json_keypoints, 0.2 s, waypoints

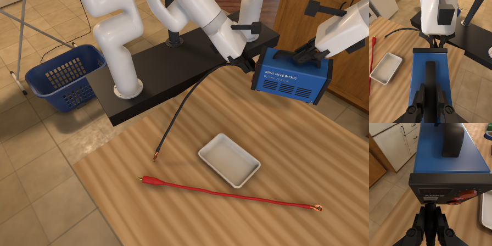R 412 -20 968, 59 38 -71, 57 -82 3, 20. L 548 48 1060, -49 -34 -80, -57 82 0, 20. Camera 840 -497 1492, -52 29 -80, 54 84 -5
{"right": {"points": [341.4, -66.2, 1053.0, 400.9, -3.8, 967.2, 423.8, -36.7, 968.5]}, "left": {"points": [606.8, 89.3, 1155.8, 536.6, 64.5, 1059.6, 559.3, 32.0, 1059.5]}}

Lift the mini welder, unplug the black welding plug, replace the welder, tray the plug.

{"right": {"points": [322.5, -41.5, 1046.2, 403.6, -9.3, 963.2, 414.4, -24.6, 970.3]}, "left": {"points": [606.1, 90.1, 1157.6, 541.4, 57.0, 1061.6, 553.1, 40.3, 1061.6]}}
